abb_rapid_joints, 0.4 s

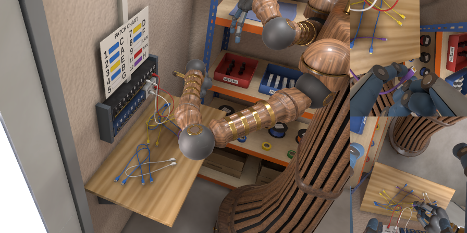R joints -72 104 57 136 -132 -113 -138, 356 -165 592, -20 15 -97, 43 90 5, 195, tips 0 -110 179, 109 0 179, 0 109 179, -109 0 179. L joints 51 81 -97 128 -96 56 26, 531 2 318, 4 -57 -82, 63 -63 46, 0, tips 0 -21 145, 16 0 181, 0 25 104, -12 -2 181. Torso joints 478. Base. Camera 266 1226 1254, 22 -72 -66, -94 -34 5
T_ROB_R: MoveAbsJ [-72.5,103.9,57.1,136.1,-132.1,-112.8,-138.2], vmax, fine, tool0;
T_ROB_R: g_MoveTo 195.4;
T_ROB_R: Set_thumb [0.0,-109.7,178.9];
T_ROB_R: Set_index [109.4,0.0,179.0];
T_ROB_R: Set_middle [0.0,109.5,179.0];
T_ROB_R: Set_ring [-109.4,0.0,179.0];
T_ROB_L: MoveAbsJ [50.6,81.3,-97.3,128.4,-96.2,55.5,26.2], vmax, fine, tool0;
T_ROB_L: g_MoveTo 0.0;
T_ROB_L: Set_thumb [0.0,-21.1,145.4];
T_ROB_L: Set_index [16.2,0.2,181.0];
T_ROB_L: Set_middle [0.0,24.7,104.3];
T_ROB_L: Set_ring [-11.7,-2.3,180.6];
Set_torso [477.9];
Set_base [0.0,0.0,0.0];

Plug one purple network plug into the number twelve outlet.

T_ROB_R: Set_thumb [0.0,-109.6,178.9];
T_ROB_R: Set_middle [0.0,109.4,179.0];
T_ROB_L: MoveAbsJ [50.9,82.9,-92.8,133.1,-102.9,57.3,50.8], vmax, fine, tool0;
T_ROB_L: Set_thumb [0.0,-25.8,139.1];
T_ROB_L: Set_index [2.1,0.2,173.5];
T_ROB_L: Set_middle [0.0,24.9,110.4];
T_ROB_L: Set_ring [1.9,-1.8,173.1];
Set_base [0.0,0.1,0.0];
